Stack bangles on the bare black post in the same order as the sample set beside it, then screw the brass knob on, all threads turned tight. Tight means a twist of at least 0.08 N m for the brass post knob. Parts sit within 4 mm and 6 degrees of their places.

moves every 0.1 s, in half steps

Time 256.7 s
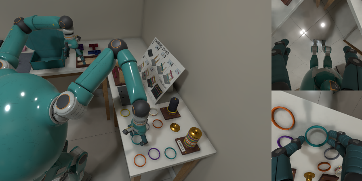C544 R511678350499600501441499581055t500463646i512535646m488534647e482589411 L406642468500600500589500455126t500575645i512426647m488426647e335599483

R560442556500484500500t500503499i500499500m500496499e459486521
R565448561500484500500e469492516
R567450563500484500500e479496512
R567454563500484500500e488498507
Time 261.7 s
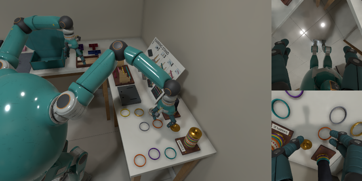C544 R541667365500600501427499568062t500460645i512538646m488539647e484591411 L406642468500600500589500455126t500575645i512426647m488426647e335599483

R444530416498514500500e517490479
R444530414498514500500
R444530414500514502500
R444528414500514502500
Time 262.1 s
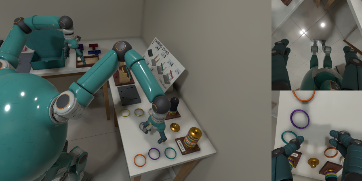C544 R528674347500600501434499575062t500460645i512538646m488539647e489589405 L406642468501600500589500455126t500575645i512426647m488426647e334598483

R444526414500514500500
R446524420498512500500
R451520427498512500500
R464514446500512500500
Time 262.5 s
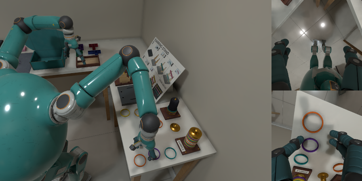C544 R516679329500600500442499581062t500460645i512538646m488539647e497589395 L406642468501600500589500455126t500575645i512426647m488426647e334598483

R478508468500510500500
R489504485
hold
hold
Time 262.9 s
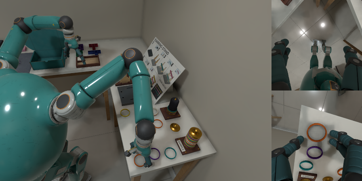C544 R513680325500600501445499584062t500460645i512538646m488539647e499589391 L406642468501600500589500455126t500575645i512426647m488426647e334598483

hold
R502508502
R500520502
R500530500
